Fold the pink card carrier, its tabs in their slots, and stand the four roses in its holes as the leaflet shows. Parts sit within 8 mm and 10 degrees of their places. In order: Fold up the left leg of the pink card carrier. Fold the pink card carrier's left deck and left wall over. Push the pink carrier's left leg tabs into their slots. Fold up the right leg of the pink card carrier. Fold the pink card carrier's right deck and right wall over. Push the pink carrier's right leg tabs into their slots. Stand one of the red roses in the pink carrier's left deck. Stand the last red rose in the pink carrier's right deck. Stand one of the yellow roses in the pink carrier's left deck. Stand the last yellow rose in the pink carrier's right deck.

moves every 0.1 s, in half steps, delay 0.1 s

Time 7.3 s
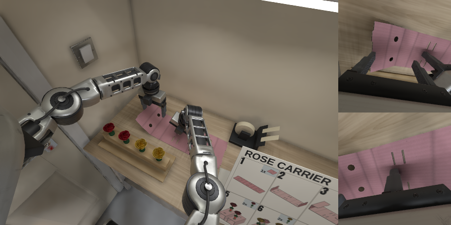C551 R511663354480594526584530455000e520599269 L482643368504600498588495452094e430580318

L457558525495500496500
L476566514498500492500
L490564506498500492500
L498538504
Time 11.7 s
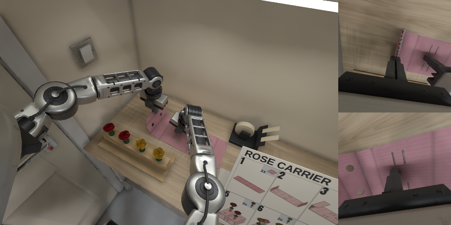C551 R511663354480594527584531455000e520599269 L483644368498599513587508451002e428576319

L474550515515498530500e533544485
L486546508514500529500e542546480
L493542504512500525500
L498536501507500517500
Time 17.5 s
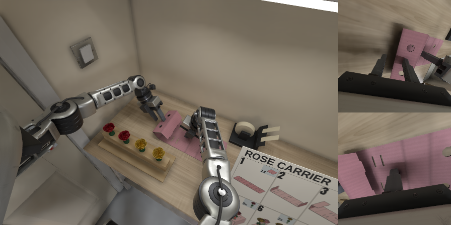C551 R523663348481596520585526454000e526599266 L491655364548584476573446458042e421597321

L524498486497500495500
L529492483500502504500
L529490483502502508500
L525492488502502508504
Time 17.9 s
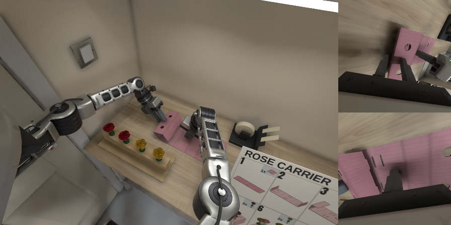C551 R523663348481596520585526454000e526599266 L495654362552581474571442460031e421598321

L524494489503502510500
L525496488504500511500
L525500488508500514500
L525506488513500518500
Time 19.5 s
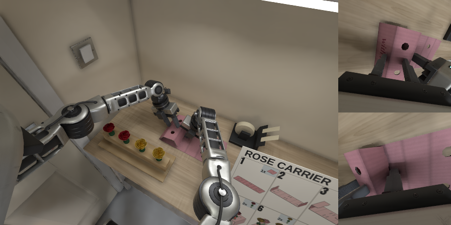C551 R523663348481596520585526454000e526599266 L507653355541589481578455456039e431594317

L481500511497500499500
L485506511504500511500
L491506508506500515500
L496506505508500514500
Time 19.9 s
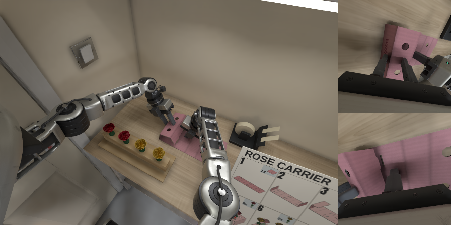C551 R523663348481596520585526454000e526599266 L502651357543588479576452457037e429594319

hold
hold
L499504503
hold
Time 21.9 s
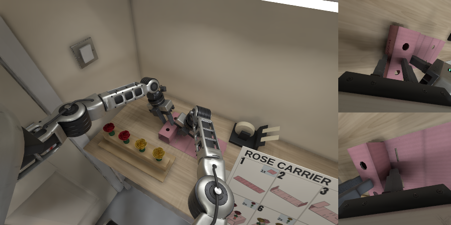C551 R513662351471593524581537455000e524600267 L501653358537591482579459455037e430594318

hold
R503500498 L500510500
R512498493498500501500 L500512500
R525492488495500499500 L500514500503500501500
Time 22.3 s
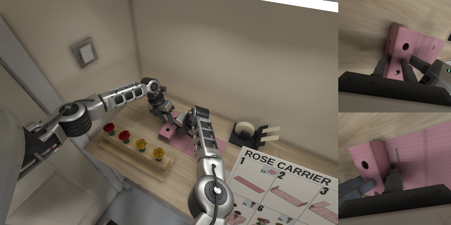C551 R513662351471593525581537455000e524600267 L501653358537591482579459455037e430594318

R533482485492498493500 L500516500
R532466484490498490500
R530450485488498491500 L500514500
R527444487489498493500 L500504500499500503500
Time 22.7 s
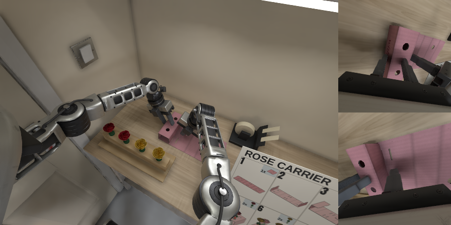C551 R519657348475595519583531454000e527596266 L501653358538591483579458455037e429594318

R522448490 L500492500
R514468492496500500500 L500490500
R504488495
hold
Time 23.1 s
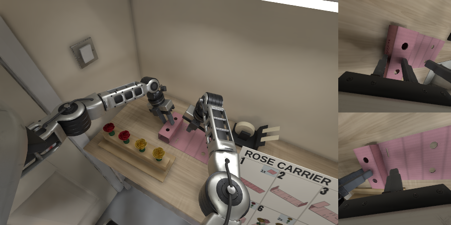C551 R524647345478597514584526453000e528590266 L501652358537591482579459455036e429593318

hold
hold
hold
hold
L502498499e500492500
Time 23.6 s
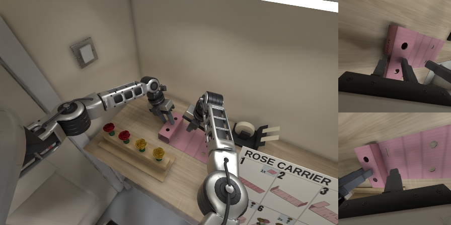C551 R523647345477597513584526453000e527590267 L501652358537591483579459455036e429593318

hold
hold
L499502498
hold
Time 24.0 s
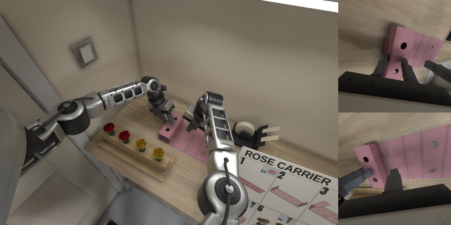C551 R523647345477597513584526453000e527590267 L502652358537591483579459455036e429592318

R514494492498500497514 L500484500500500500504
R539484480492500491508 L500456500
R558474469489500488511 L521450492505498501500
R559472466488500486500 L561472478515496505500
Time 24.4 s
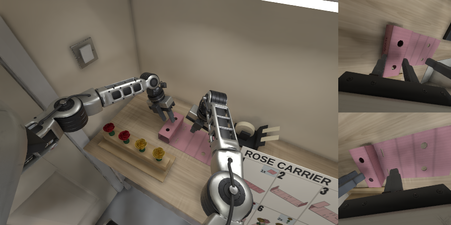C551 R529644342482598509585520452000e529589266 L502646358537591483580460455040e428590319

R555478468489500488514 L583498468520496507460
R543482475491500492500 L580516463519496505500
R526486485494500494500 L557536471514496501500
L532560484508496498500
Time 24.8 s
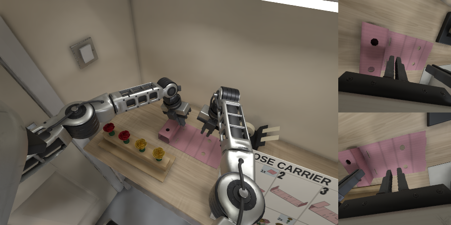C551 R540639336489599502586510450014e532585264 L518646351534594497582469453000e439588313

R502500499 L513566495505498497500
L503552498505498497500e497520502
L500532500e497506502
L500514500e499504498
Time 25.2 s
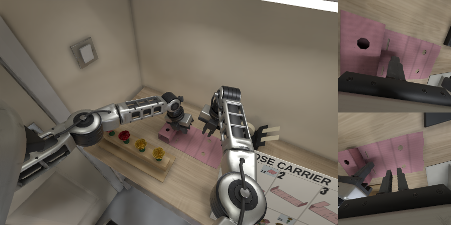C551 R540639336490600502586509450014e532584264 L521658349535594501583469453000e442594310

hold
hold
hold
L498510501
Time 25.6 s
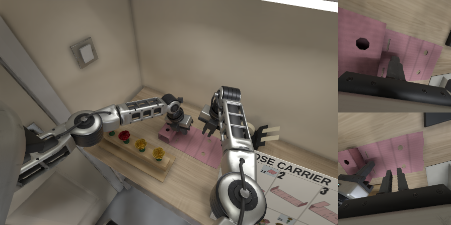C551 R540639336490600502586509450014e532585264 L521659349536593501583469453000e442594310

L498522501502500499500
L499522498
R498502501499500498516 L496516500
R489512504 L483510507498502501500
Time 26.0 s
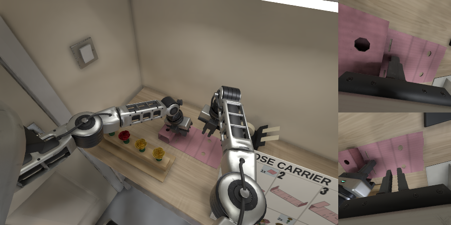C551 R540639336490600502586509450018e532585264 L521663349536593502583469453000e442596310

R479524508499500498516 L468508516495502503500
R474528511501500497500 L451508524491502505500
R472526512501500497516 L443508526490504506500
R474526511 L440510528492504507500
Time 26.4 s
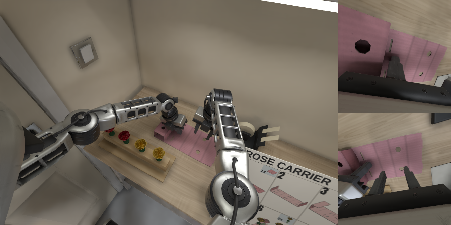C551 R536644337492600501586507450059e530586265 L514663353535594497582468453000e438597313

R474526511501500497516 L440510528492502507500
R474528511 L438510529492502507500
R474528511501500497516 L440510528494502506500
R475526512501500497500 L447510524494502506500
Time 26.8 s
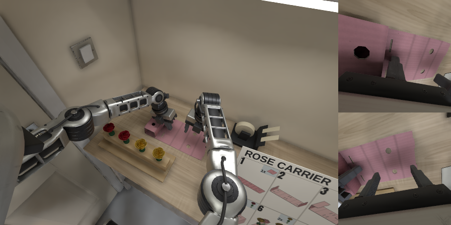C551 R530650340494600502587506450091e527589267 L502663359532594491582468453000e432597316

R475524510501500497500 L459510517
R485516506 L475510510498500504500
hold
L494510501
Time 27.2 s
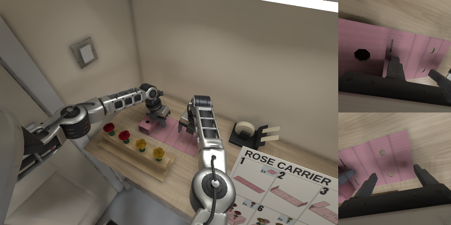C551 R525654341496600502587505450094e523592269 L495663361530595488582468453000e429597318

hold
R503504501 L496506500
R515528503505494497500 L500492496498496504500
R528552505509490495500 L505482493496492505500
R521550504508494498500 L509490495498494501500
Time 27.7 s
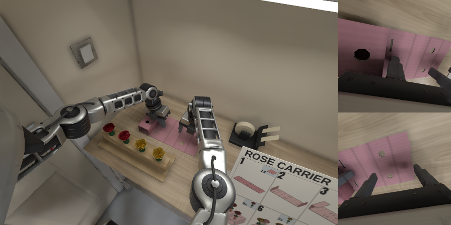C551 R527656342496600504588505452094e524593268 L495662361529595488583469454000e428597318

R502534503506498499500 L505508501502498499500
R491518505 L500520504502498499500
R490508506502500499500 L502520503502498499500
R486508508 L504514502
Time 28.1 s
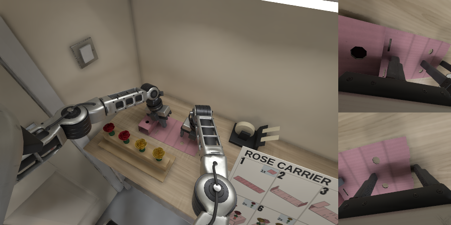C551 R529664342499600508589505455095e524597267 L496663361529595489585469457000e430597318

R484506509 L504512500
R485506506
hold
R493506504502500503500
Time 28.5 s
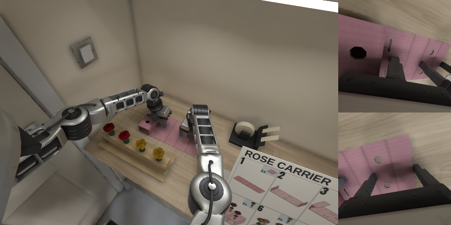C551 R528664343500600508589504455095e523597268 L497663361530595490585469457000e430597317

hold
hold
R494500506
R494492506502498503500
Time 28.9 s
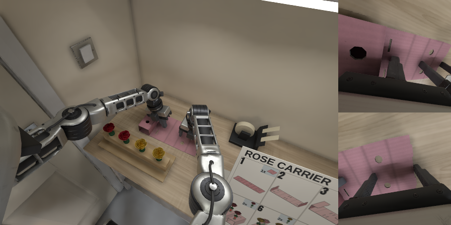C551 R528664343500600508589503455095e523597268 L497663361529595490585469457000e430597317

R496484505
R494474506 L503512498
R491466505499500503500
R490460506
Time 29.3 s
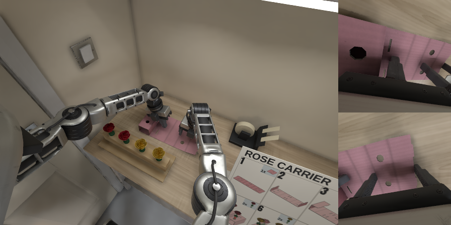C551 R528660343499600509589504455095e524595268 L497663361529595490585469458000e430597317

R483456510
R476454511
R470454515
R463458519503498501500
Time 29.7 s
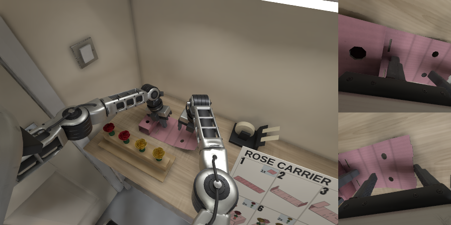C551 R526651344499600508589504455095e524590268 L497663361529595490585469457000e430597317

R458462520504498500500
R463472517
R498496501500500504500
R537520483495500507500
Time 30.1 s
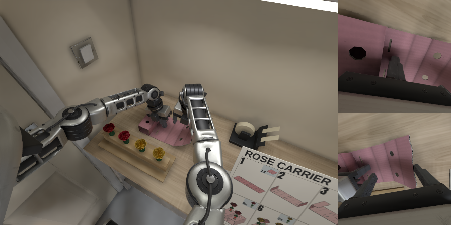C551 R520642347501600510589503455095e519586270 L497663361529595490585469457000e430597317

R552544474493500508500
R544558479498500508500
R526566489502500508500
R512562497504500507500
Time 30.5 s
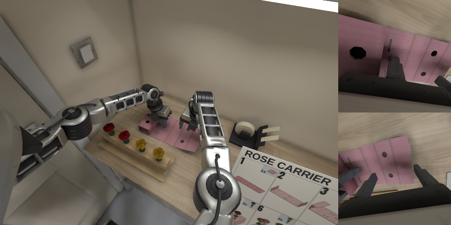C551 R528650343496600507589507455094e525590268 L497663361529595490585469457000e430597317

R504540500
hold
hold
hold
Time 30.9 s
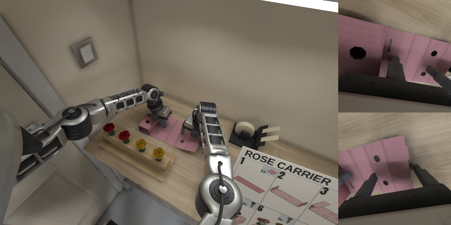C551 R529659342493599509589510456094e527595267 L497663361529595490585469457000e430597317

hold
hold
R502502503
hold
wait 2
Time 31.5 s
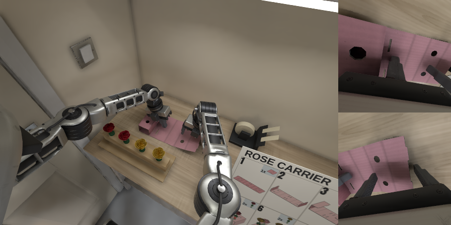C551 R530659343493599509589510455094e526595267 L497663361529595490585469457000e430597317

R490506506499500494500
R479502512500500488500
R472476516500500488500
R471448517500500488500
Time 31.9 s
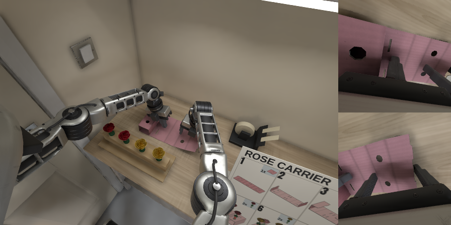C551 R527659344497600509589506456094e524595268 L497663361530595490585469457000e430597317

R464446518504498491500
R463458519506498494497
R466468517509500495500
R468472516511500496479
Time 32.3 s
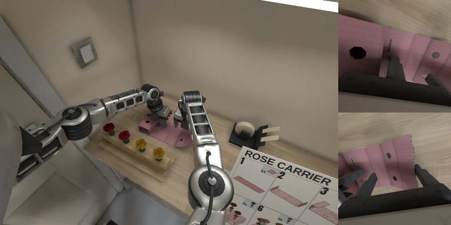C551 R521648347505599510590500456093e521588269 L497663361529595490585469457000e430597317

R479478512513500495500
R484484509513500495461
R490488506
R490494506503500501460
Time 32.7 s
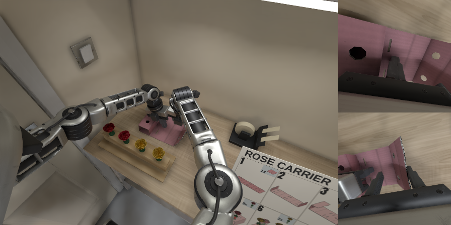C551 R517643349511597520590499456044e525584268 L497663361530595490585469457000e430597317

R493498504501500502466
R498500501
hold
hold
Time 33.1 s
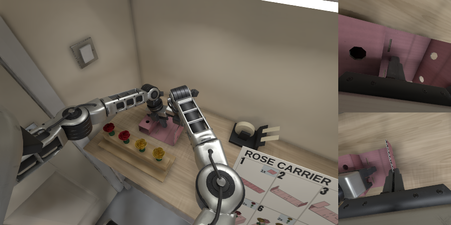C551 R515642350511597521589500455002e525584268 L497663361529595490585469457000e430597317

R493486504498498497500
R486470508496498493500
R477464513495500491500
R474466515495500491500
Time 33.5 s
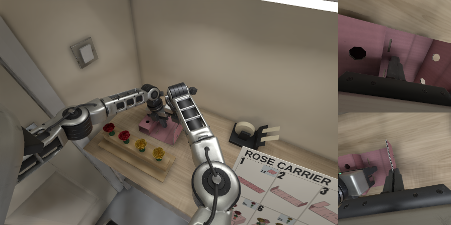C551 R514639350513597519590496456002e521582269 L497663361529595490585469457000e430597317

R483478510497500495500
R498494501
R528516488501500506500
R551540477502500508500
